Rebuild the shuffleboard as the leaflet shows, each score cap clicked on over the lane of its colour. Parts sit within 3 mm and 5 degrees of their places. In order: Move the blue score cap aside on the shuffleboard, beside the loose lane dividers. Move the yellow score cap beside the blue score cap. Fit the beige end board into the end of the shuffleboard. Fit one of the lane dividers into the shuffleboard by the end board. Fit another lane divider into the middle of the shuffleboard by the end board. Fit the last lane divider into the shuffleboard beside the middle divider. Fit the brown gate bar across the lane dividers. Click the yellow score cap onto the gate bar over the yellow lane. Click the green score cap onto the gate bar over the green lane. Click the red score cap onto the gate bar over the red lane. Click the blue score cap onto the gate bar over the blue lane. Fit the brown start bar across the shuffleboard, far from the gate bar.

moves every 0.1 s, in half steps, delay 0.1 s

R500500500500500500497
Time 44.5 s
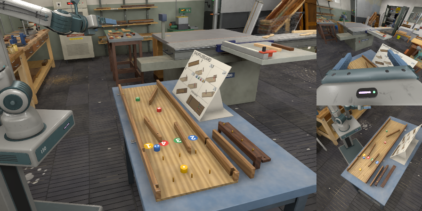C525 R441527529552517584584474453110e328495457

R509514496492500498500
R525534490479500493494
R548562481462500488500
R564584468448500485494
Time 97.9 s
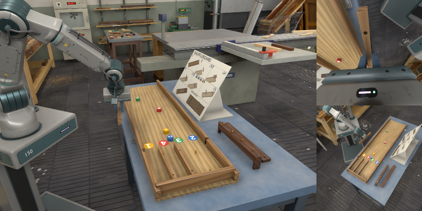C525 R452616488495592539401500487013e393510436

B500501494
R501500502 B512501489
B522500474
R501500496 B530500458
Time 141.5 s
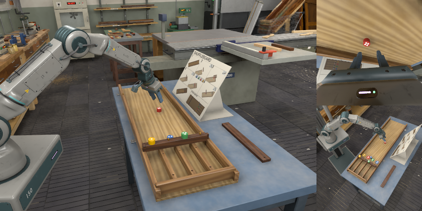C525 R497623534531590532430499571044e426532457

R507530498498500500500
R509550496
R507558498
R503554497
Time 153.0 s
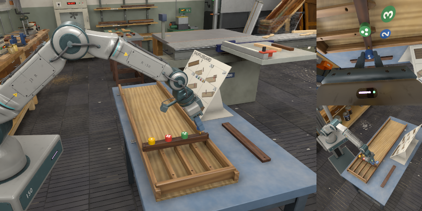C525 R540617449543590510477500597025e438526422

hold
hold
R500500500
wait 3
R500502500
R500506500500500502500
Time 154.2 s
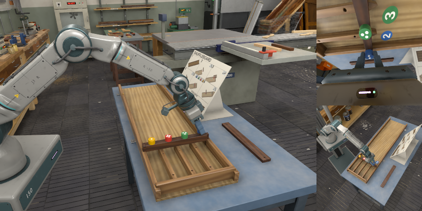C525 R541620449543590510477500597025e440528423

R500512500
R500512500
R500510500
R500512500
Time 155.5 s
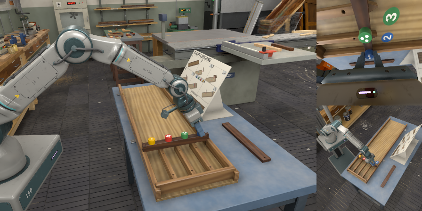C525 R540623449543590510477500597025e440529423

R502500500500498502500
hold
R498500500500500500500
R498500500
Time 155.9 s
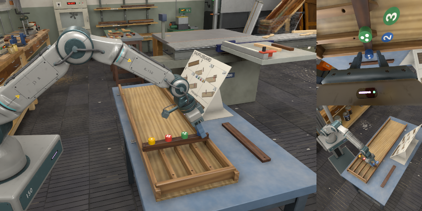C525 R541623449542590510476500597044e441529423

hold
hold
R500486500
R496472499
R481458495
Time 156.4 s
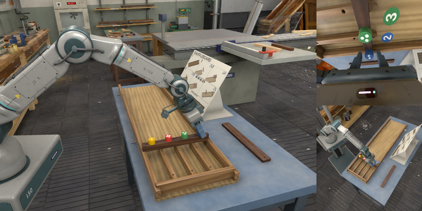C525 R541622449543590510477500597044e440529423

R463454491
R446464486
R440480485
R448494487
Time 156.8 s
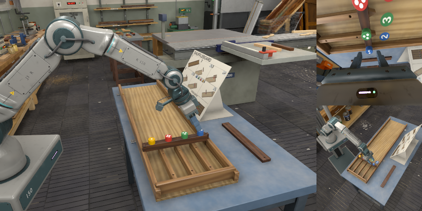C525 R534614447543590510477500597044e434521421

R463498491
R481500495
hold
hold
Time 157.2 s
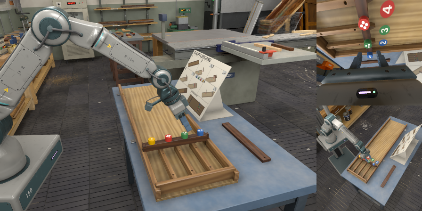C525 R526613445543590510477500597044e428515420

hold
B503500501
B512500505
B526500512
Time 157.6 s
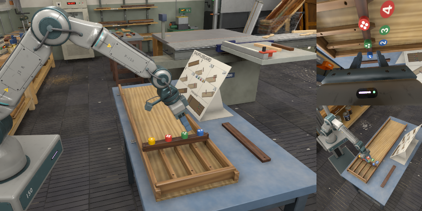C525 R526613446543590510477500597044e428515420

B541501519
B552501524
R501502502 B560502527
B565502528
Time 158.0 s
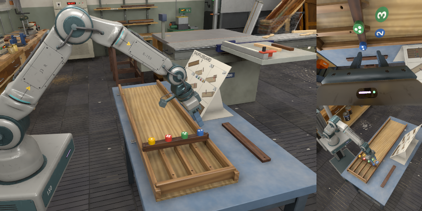C525 R541613455542590512472500596044e442515424

B567502529
B565502526
B560501525
B551501522
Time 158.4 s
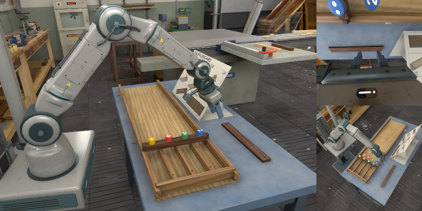C525 R563613472541590516464500593044e467515432

B540501518
R499498498 B527501513
B514500505
hold
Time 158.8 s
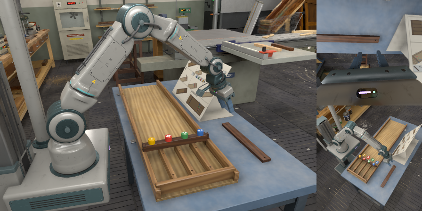C525 R575613482540590517459500591044e483515439

hold
hold
hold
hold
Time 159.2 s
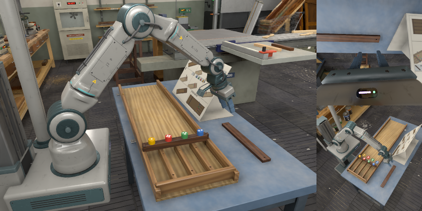C525 R576613482540590517460500592044e484515439

hold
R504502493500490500500
R508506485500478500503
R515514471500462500500
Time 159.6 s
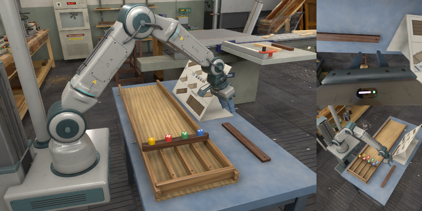C525 R576614481540590519456501590044e484515438

R521518464500448500500
R526522455502434500500
R528522447502424500504
R529522443502420500500
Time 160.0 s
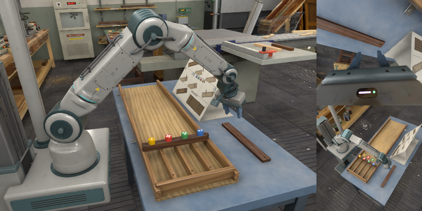C525 R580617473529590533425501566051e493520422

R529524441502418500503
R527526443502418500500
R525526442502420499500
R523522448502430499500
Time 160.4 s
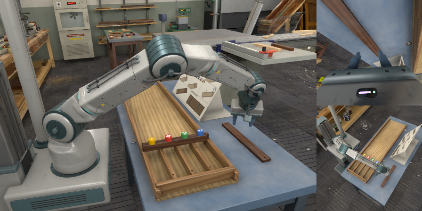C525 R586622461506590544401500515054e506536403

R519520455500440500500
R512514468500456500500
R507510479500470500503
R502504490500486500500
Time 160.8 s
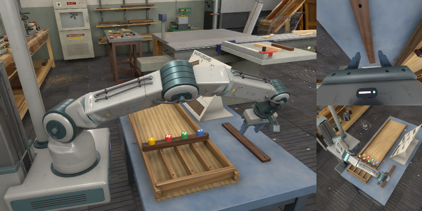C525 R589626453490589544403500477054e514552400

hold
R500500500
hold
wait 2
R501514502
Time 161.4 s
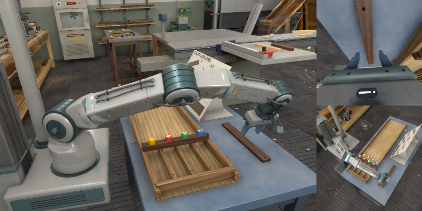C525 R590626452488589543404500473057e515555401

R501530502
R501550502
R501556502
R502552500498500500500
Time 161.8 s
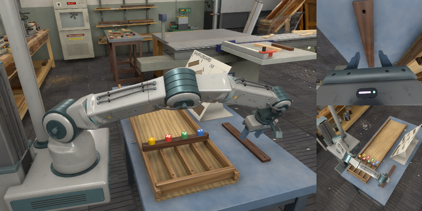C525 R590633452488589543404500473057e516558401

R502538500
R500520500
hold
hold
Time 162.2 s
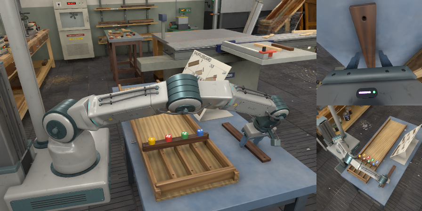C525 R590640453488590542404500473057e517562402

R500498500500500500460
R500500500500500500460
R500500500500500500460
R500500500500500500490
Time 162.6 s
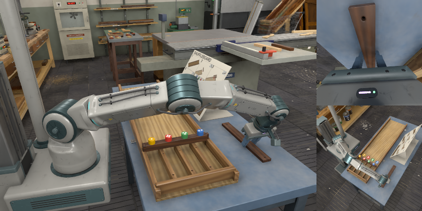C525 R590640452488590542404500473035e517562402

R498500500500500500490
R498500500500500500490
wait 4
R502482500
R500462500
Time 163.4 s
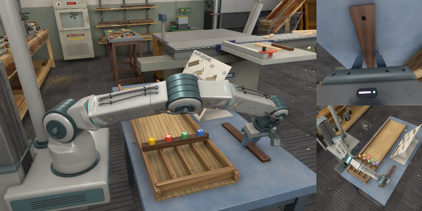C525 R590640452488590542404500473035e517562401

R496432501
R483414502502504500500
R460400502502512500500
R429404503500520500500
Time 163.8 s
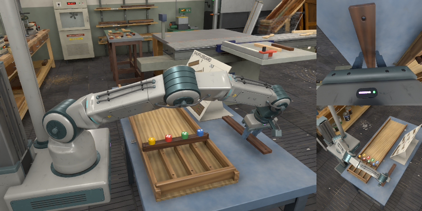C525 R589628453489590543403500474035e514554401

R400426504500528500500
R381456507500532502500
R370478507501536502500
R368486508501536502500
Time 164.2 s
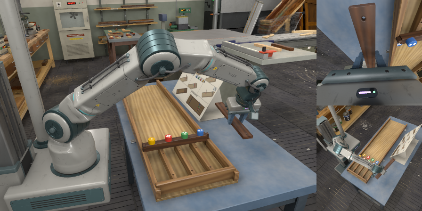C525 R571613454497590544400501492035e498529393

R368488510500536502500
R370488517500534502500
R372490532500532502500
R376492543501530502500
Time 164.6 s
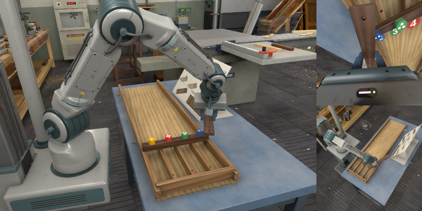C525 R544610456509590543402500518035e477509394

R382494559501526502500
R388494569500522502500
R397494584500518500500
R405496592500516500500
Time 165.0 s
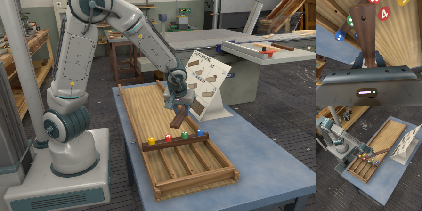C525 R520609468516590541407500537035e458498405

R414498598500514500500
R422498600500510500500e472494555
R429498604502508500500e490500547
R437500604501506502500e504504549
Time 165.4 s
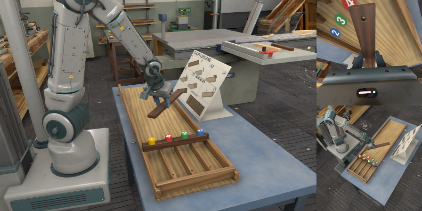C525 R502609487521590539411500546035e448494418

R443500603501504502500e512508552
R448502602500504500500e511510556
R448502602
R447502606502504500500
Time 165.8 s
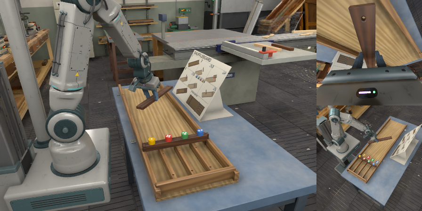C525 R491609508522590539413500549035e449495428

R447502615502506500500
R446502618500508500500
R445504622500512500500
R447504623502516499500
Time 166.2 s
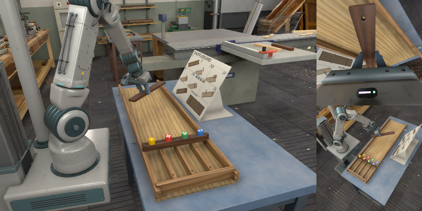C525 R480609531523590538415499553035e449499444

R451506624502520499500
R455510623502528500500
R464514621500538500500
R480520613500556500500
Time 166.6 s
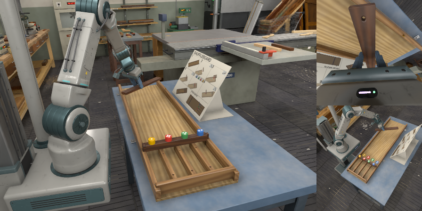C525 R470611556528590534424499565035e446508464

R494526598500568498500e469590608
R504534577502568499500
R506540557502558499500
R504540532502536500500
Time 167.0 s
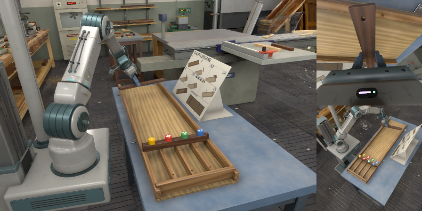C525 R468616576540590518458500591035e440526486

R502534515502516500500
R503518503
hold
hold
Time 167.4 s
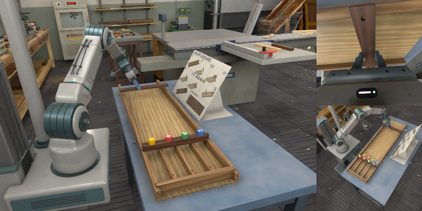C525 R468623581542590512474499597035e438535494

hold
hold
R500500498
R500504498499500498500
R500508498
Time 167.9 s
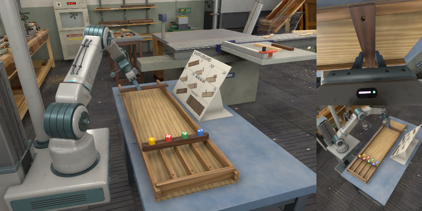C525 R468623581542590512474499597035e438535493

R500510500
R500510500
R500510498
R500510500
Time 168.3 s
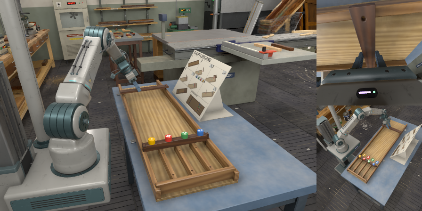C525 R468626581543589512474500597035e438536494

R500510500
R500510500
R500510500
R500510500
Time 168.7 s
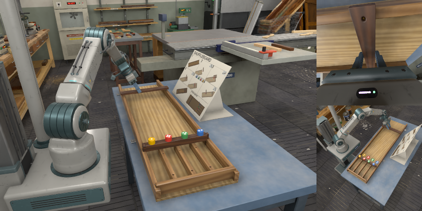C525 R469628581543589512474500597035e438537495

R500510500
hold
hold
R500500500
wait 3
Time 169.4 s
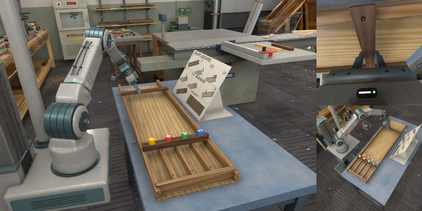C525 R469628581543589512474500597035e438538495

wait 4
R500500500500500500519
hold
hold
hold
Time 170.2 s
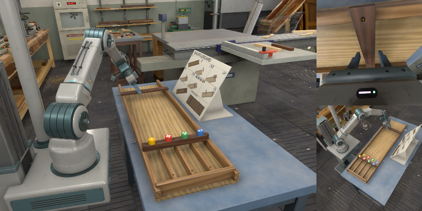C525 R469629581543589512474500597054e438538495

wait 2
R500488498
R499474496500500500503
R497452487
R492436473500500500506
R487426452
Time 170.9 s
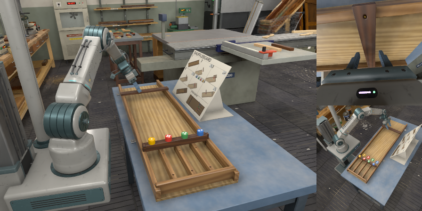C525 R468624580543589512474500597057e438535493

R482428432500500500504
R482436430
R486446439
R490462456
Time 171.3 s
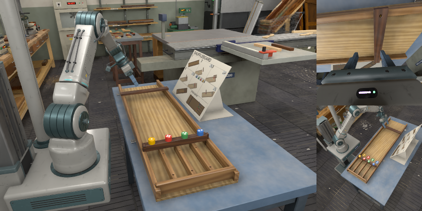C525 R465609568543589512474499597067e435520482

R493476469
R496490484
R500498494498500500503
R500500500
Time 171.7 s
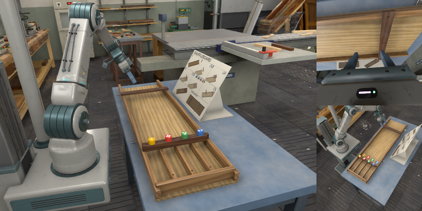C525 R464604561543589512474500597067e434514475

hold
hold
hold
hold
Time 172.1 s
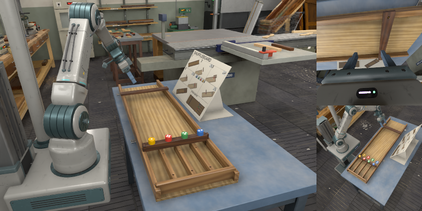C525 R464604561544589512474500597070e434514475

hold
hold
hold
hold
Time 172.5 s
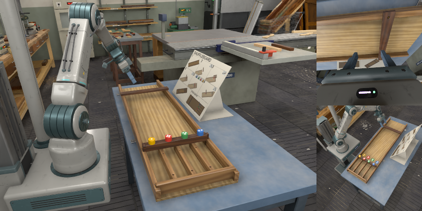C525 R464604561544589511474500597070e434514475

hold
hold
hold
hold
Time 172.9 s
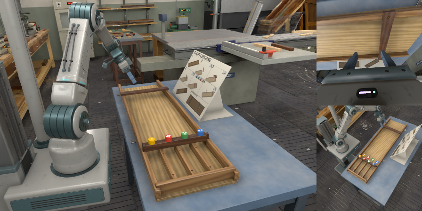C525 R464604561544589511474500597070e434514475

done
